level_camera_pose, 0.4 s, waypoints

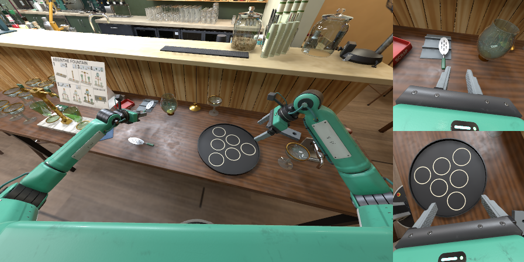R 291 449 409, -41 89 19, 42 0 91, 104. L -329 513 603, 32 53 79, 93 -1 -37, 36. Base. Camera 589, 0 74 67, 100 0 0
R573612352459589519542500591104 L418628401532553579593499463036 B500500500

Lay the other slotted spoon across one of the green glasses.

L411633411516552584598500481036
